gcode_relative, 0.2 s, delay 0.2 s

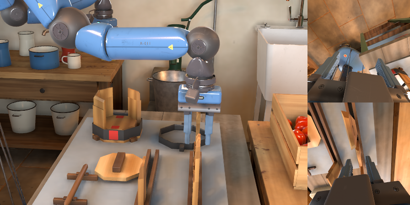R 449 -613 165, 0 0 -100, 82 -57 0, 36. L 545 157 203, 0 0 -100, 34 -94 0, 94. Base. Camera -122 -1425 603, 46 82 -34, 88 -48 1

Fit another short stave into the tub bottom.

T1 G91 G1 X0.2 Y0.1 Z-18.8 A-0.7 B0.1 C0.5 S0.0
